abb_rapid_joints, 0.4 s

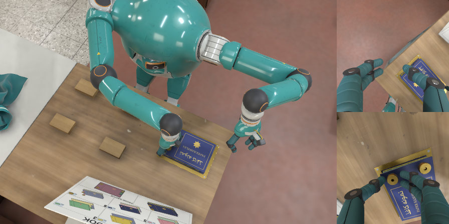R joints 126 1 -66 55 -92 97 100, 442 224 48, -1 1 -100, -95 32 2, 31, tips 0 -25 145, 12 23 146, -12 24 147. L joints -5 92 65 122 -87 110 -16, 368 467 156, 24 18 -95, 68 -73 4, 41, tips 0 30 145, 12 -29 147, -12 -28 146. Torso joints 366. Base. Camera 778 312 1127, -40 -13 -91, -40 91 5
T_ROB_R: MoveAbsJ [126.0,0.7,-65.8,54.7,-91.9,96.9,99.6], vmax, fine, tool0;
T_ROB_R: g_MoveTo 30.7;
T_ROB_R: Set_thumb [0.0,-24.5,145.4];
T_ROB_R: Set_index [11.5,23.0,146.4];
T_ROB_R: Set_middle [-11.5,23.5,146.6];
T_ROB_L: MoveAbsJ [-4.5,92.0,65.0,122.3,-87.1,109.7,-15.8], vmax, fine, tool0;
T_ROB_L: g_MoveTo 41.3;
T_ROB_L: Set_thumb [0.0,29.9,145.0];
T_ROB_L: Set_index [11.5,-28.7,146.8];
T_ROB_L: Set_middle [-11.5,-28.4,146.1];
Set_torso [366.0];
Set_base [0.0,0.0,0.0];

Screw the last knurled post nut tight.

T_ROB_R: MoveAbsJ [126.7,0.4,-66.6,53.7,-90.9,96.6,47.5], vmax, fine, tool0;
T_ROB_R: g_MoveTo 31.1;
T_ROB_R: Set_thumb [0.0,-25.5,145.3];
T_ROB_R: Set_index [11.5,23.1,146.3];
T_ROB_R: Set_middle [-11.5,23.6,146.5];
T_ROB_L: Set_thumb [0.0,30.1,145.0];
T_ROB_L: Set_index [11.5,-28.6,146.8];
Set_base [-0.1,0.1,0.0];
